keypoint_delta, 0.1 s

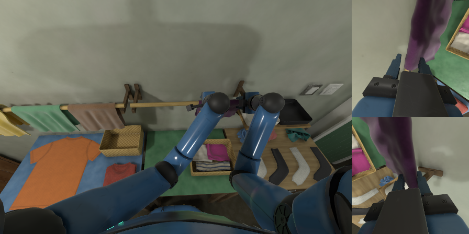R 334 507 497, -4 71 70, -3 -70 71, 36. L 138 492 482, -3 71 70, 4 70 -71, 48. Base. Head -3 52. Camera 1759, 0 78 62, 100 0 0

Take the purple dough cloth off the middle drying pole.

R500501498500497502501504496 L500502501500500500500500500 B500500500
